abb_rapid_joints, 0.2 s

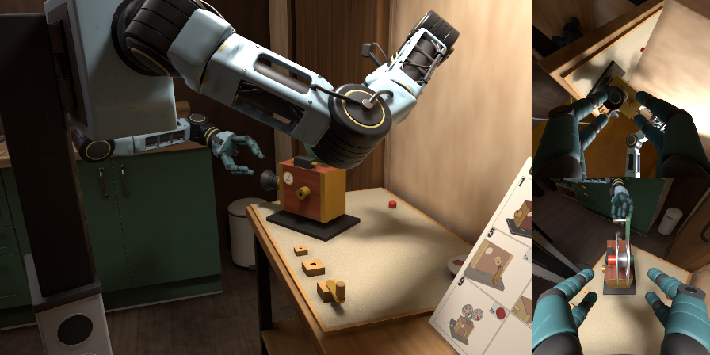R joints 48 35 -29 85 95 -102 23, 498 -143 285, -16 69 -71, 97 24 0, 69, tips 19 -43 131, 19 43 132, -19 43 131, -19 -43 131. L joints -13 25 10 102 93 -74 133, 425 197 124, 35 -86 -36, 63 -7 77, 37, tips 19 27 131, 19 -26 131, -19 -27 131, -19 26 131. Torso joints 827. Base. Camera -144 -836 456, 49 82 -31, 85 -52 -5
T_ROB_R: MoveAbsJ [48.5,34.8,-28.7,84.8,95.1,-101.7,23.5], vmax, fine, tool0;
T_ROB_R: g_MoveTo 69.4;
T_ROB_R: Set_thumb [18.8,-43.0,131.2];
T_ROB_R: Set_index [18.6,42.6,131.5];
T_ROB_R: Set_middle [-18.6,42.7,131.3];
T_ROB_R: Set_ring [-18.6,-42.6,131.2];
T_ROB_L: MoveAbsJ [-12.9,25.0,9.6,102.1,93.3,-73.6,133.1], vmax, fine, tool0;
T_ROB_L: g_MoveTo 36.6;
T_ROB_L: Set_thumb [18.6,26.6,131.4];
T_ROB_L: Set_index [18.6,-26.2,131.0];
T_ROB_L: Set_middle [-18.6,-26.8,131.2];
T_ROB_L: Set_ring [-18.6,26.1,131.5];
Set_torso [827.3];
Set_base [0.0,0.0,0.0];

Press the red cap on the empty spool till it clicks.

T_ROB_R: MoveAbsJ [48.4,34.5,-29.0,84.7,94.9,-101.6,23.6], vmax, fine, tool0;
T_ROB_R: g_MoveTo 69.8;
T_ROB_R: Set_thumb [18.8,-43.2,131.2];
T_ROB_R: Set_index [18.6,42.9,131.5];
T_ROB_R: Set_middle [-18.6,43.0,131.2];
T_ROB_R: Set_ring [-18.6,-43.0,131.2];
T_ROB_L: MoveAbsJ [-17.3,18.3,10.1,99.6,92.8,-66.5,132.8], vmax, fine, tool0;
T_ROB_L: g_MoveTo 36.4;
T_ROB_L: Set_thumb [18.6,27.0,131.4];
T_ROB_L: Set_index [18.6,-25.7,131.0];
T_ROB_L: Set_middle [-18.6,-27.0,131.1];
T_ROB_L: Set_ring [-18.6,26.1,131.4];
